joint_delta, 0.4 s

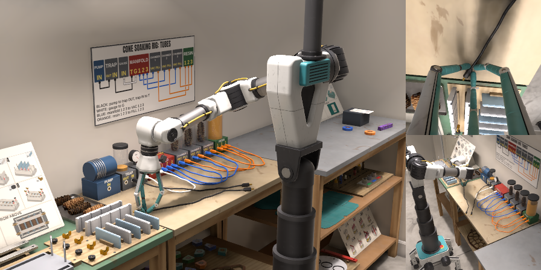R joints 69 -3 -100 86 67 -76 -65, 471 219 862, 3 7 -100, -92 38 0, 11, tips 0 -15 199, 6 4 199, -12 7 200. Torso joints 477. Base. Camera -891 1451 1634, 64 -72 -26, -75 -66 0

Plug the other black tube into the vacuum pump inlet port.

R504501503504503497501496t500499501i494496501m500499500 B500500500
